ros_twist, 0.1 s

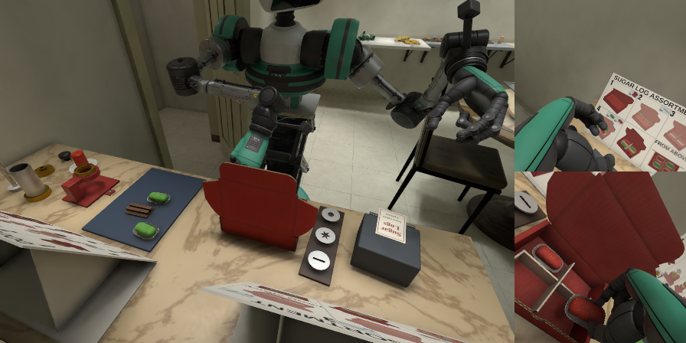R 543 48 99, 0 -25 -97, 100 3 -1, 12, tips 15 28 124, 15 66 126, 7 45 64, -10 42 57, -22 41 52. L 517 430 313, 61 -50 -61, -64 -77 -1, 34, tips 15 -22 124, 24 -71 126, 6 -71 125, -10 -40 66, -21 -39 60. Base. Camera 993 242 512, -75 -27 -61, -34 94 0

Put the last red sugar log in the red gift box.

right_twist: {linear: {x: 0.000, y: 0.013, z: -0.002}, angular: {x: 0.00, y: 0.00, z: 0.00}}
right_gripper: {position: 0.000}
right_thumb: {thumb_x: 0.000, thumb_y: 0.000, thumb_z: 0.000}
right_index: {index_x: 0.000, index_y: 0.000, index_z: 0.000}
right_middle: {middle_x: 0.000, middle_y: 0.000, middle_z: 0.000}
right_ring: {ring_x: 0.000, ring_y: 0.000, ring_z: 0.000}
right_little: {little_x: 0.000, little_y: 0.000, little_z: 0.000}
left_twist: {linear: {x: 0.000, y: 0.000, z: 0.000}, angular: {x: 0.00, y: 0.00, z: 0.00}}
left_gripper: {position: 0.035}
left_thumb: {thumb_x: 0.000, thumb_y: 0.000, thumb_z: 0.000}
left_index: {index_x: 0.000, index_y: 0.000, index_z: 0.000}
left_middle: {middle_x: 0.000, middle_y: 0.000, middle_z: 0.000}
left_ring: {ring_x: 0.000, ring_y: 0.000, ring_z: 0.000}
left_little: {little_x: 0.000, little_y: 0.000, little_z: 0.000}
cmd_vel: {linear: {x: 0.000, y: 0.000}, angular: {z: 0.00}}
